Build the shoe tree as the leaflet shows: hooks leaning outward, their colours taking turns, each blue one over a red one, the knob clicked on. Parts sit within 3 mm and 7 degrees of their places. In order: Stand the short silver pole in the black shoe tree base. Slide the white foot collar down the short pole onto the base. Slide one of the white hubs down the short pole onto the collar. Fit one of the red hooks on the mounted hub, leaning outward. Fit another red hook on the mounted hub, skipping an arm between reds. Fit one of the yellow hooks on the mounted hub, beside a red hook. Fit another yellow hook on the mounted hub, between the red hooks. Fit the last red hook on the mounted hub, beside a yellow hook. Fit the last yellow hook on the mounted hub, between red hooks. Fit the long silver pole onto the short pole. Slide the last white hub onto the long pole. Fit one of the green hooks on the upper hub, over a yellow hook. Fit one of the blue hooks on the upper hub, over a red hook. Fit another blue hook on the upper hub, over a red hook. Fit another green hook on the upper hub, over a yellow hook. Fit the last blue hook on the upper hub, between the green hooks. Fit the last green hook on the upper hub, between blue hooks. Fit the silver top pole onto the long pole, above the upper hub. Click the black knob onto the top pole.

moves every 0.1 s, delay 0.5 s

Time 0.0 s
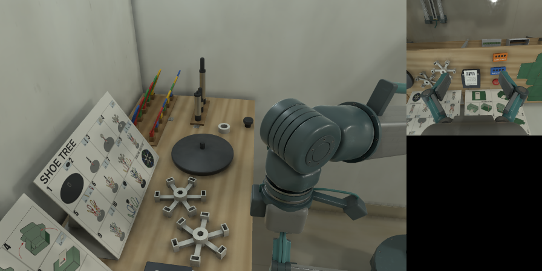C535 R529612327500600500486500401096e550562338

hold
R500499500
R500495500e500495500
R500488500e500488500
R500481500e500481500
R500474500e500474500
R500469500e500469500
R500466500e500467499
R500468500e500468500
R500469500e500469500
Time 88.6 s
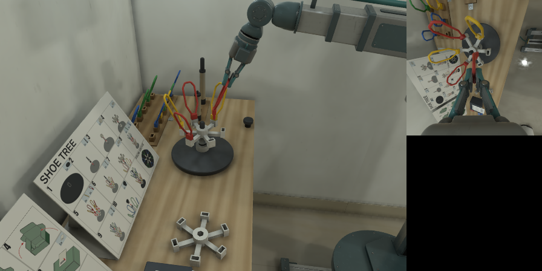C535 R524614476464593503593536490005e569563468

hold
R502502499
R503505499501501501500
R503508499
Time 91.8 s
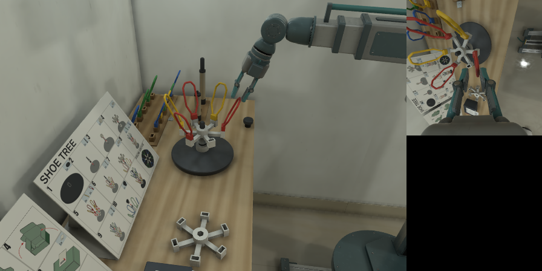C535 R530618475464593504592537490024e574567466

R448490554500501501500
R447497555
R447504554501501501500
R448514552501501502500
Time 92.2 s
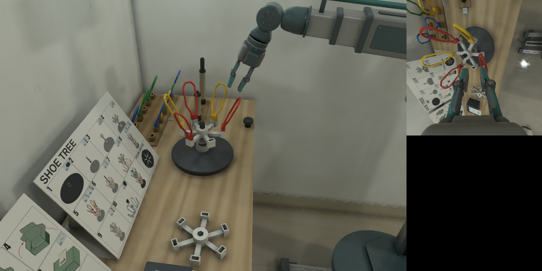C535 R521612486464593504592537490024e567562473

R450521548
R451527546501501502500
R451530544500502502500
R451536542
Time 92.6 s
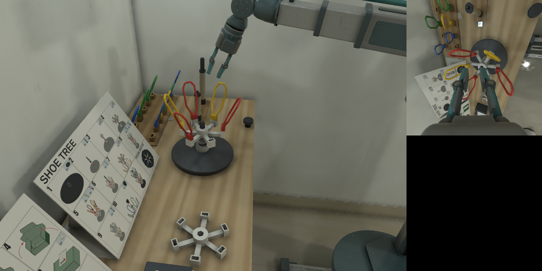C535 R504612504463593504592537489024e550560490

R452541539
R457545532501501501500
R463546523
R473540513
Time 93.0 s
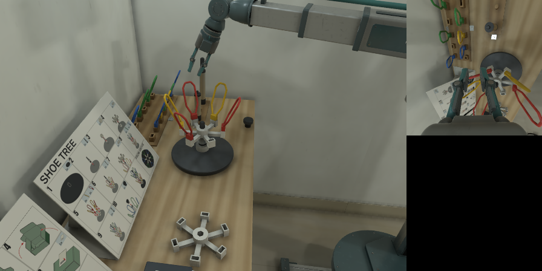C535 R487620519461592505591539488024e534567504

R482531507
R491519502
hold
hold
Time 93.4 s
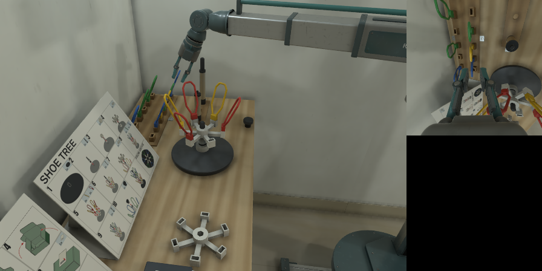C535 R473635529460592505591540487024e519580514

hold
hold
R499503500500500501500
R497507501
